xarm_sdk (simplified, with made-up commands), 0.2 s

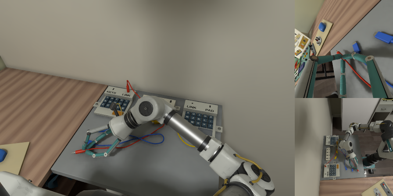R 342 145 28, -33 73 -60, 25 -55 -80, 5, tips 0 -13 199, 5 -2 195, -9 1 197. Base. Camera -21 -202 673, 71 22 -67, 28 -96 -2
arm.set_servo_cartesian([342.5, 144.5, 28.4, -127.0, 0.1, 24.2])
arm.set_gripper_position(26)
arm.move_thumb(0.0, -12.9, 199.1)
arm.move_index(5.5, -2.0, 195.3)
arm.move_middle(-8.5, 1.3, 197.2)
base.move(0.0, 0.0, 0.0)

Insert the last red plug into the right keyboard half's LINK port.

arm.set_servo_cartesian([349.6, 116.1, 32.5, -127.4, 3.9, 20.7])
arm.set_gripper_position(40)
arm.move_thumb(0.0, -11.8, 198.7)
arm.move_index(-10.6, -3.6, 189.0)
arm.move_middle(7.3, -2.7, 191.3)
